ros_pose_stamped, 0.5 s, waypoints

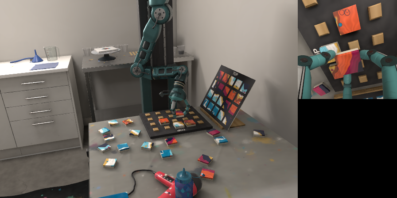R 176 51 83, 0 0 -100, -72 69 0, 58, tips 0 -37 152, 32 18 152, -32 19 152. Base. Camera 1448 -313 705, -92 14 -37, 18 98 -6
pose: {position: {x: 0.1762, y: 0.0514, z: 0.0826}, orientation: {x: 0.392, y: -0.920, z: 0.001, w: 0.002}}
gripper: {position: 0.0580}
thumb: {thumb_x: 0.0000, thumb_y: -0.0375, thumb_z: 0.1525}
index: {index_x: 0.0320, index_y: 0.0185, index_z: 0.1522}
middle: {middle_x: -0.0324, middle_y: 0.0187, middle_z: 0.1521}
base: {forward: 0.0000, left: 0.0000, turn_left: 0.000}

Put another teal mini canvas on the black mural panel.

pose: {position: {x: 0.1605, y: 0.0355, z: 0.0826}, orientation: {x: 0.405, y: -0.914, z: 0.000, w: 0.004}}
gripper: {position: 0.0433}
thumb: {thumb_x: 0.0000, thumb_y: -0.0309, thumb_z: 0.1508}
index: {index_x: 0.0250, index_y: 0.0125, index_z: 0.1502}
middle: {middle_x: -0.0264, middle_y: 0.0127, middle_z: 0.1501}
